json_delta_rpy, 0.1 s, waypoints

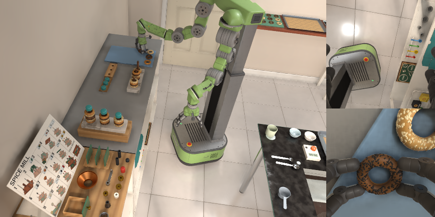R 470 -457 11, 0 0 -100, -28 96 0, 42, tips 18 -31 131, 18 27 131, -18 27 130, -18 -29 131. L 350 457 63, 0 0 -100, 97 -23 0, 126, tips 18 74 147, 18 -74 147, -18 -74 147, -18 74 147. Base. Camera 878 1526 1311, -22 -68 -70, -97 25 7

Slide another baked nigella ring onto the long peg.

{"right": {"position": {"x": 0.5, "y": 1.9, "z": 4.1}, "grip": 0.21, "thumb": {"thumb_x": 0.0, "thumb_y": 4.1, "thumb_z": -1.5}, "index": {"index_x": 0.0, "index_y": -8.4, "index_z": -3.1}, "middle": {"middle_x": 0.0, "middle_y": -8.6, "middle_z": -3.2}, "ring": {"ring_x": 0.0, "ring_y": 9.7, "ring_z": -3.2}}, "left": {"position": {"x": -0.1, "y": 0.9, "z": -0.4}, "rotation": {"roll": 0.1, "pitch": -0.4, "yaw": 0.1}}, "base": {"forward": -0.2, "left": 0.1, "turn_left": 0.0}}
